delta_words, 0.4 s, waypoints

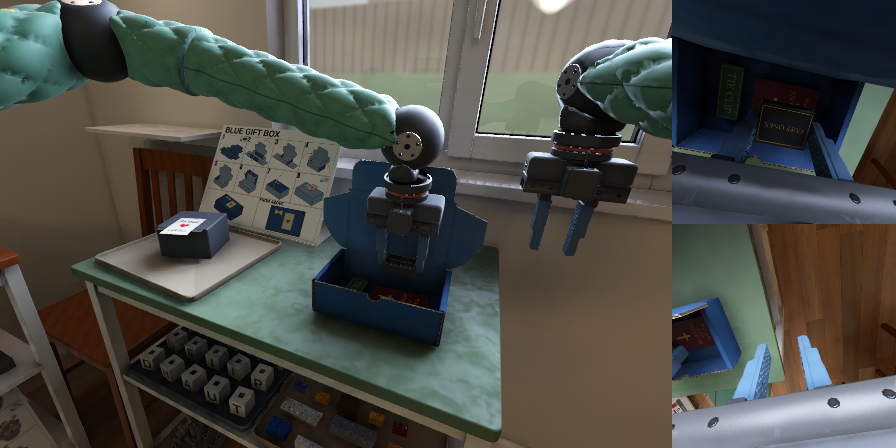R 311 188 411, 0 100 0, 92 0 -39, 32. L 116 261 485, 5 99 13, 92 0 -39, 54. Base. Camera 1121, 1 37 93, 100 -2 0

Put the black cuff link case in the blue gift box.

R right 1 down 1 tipaway 0 L right 2 down 50 tipaway 0 close 11 B500500500
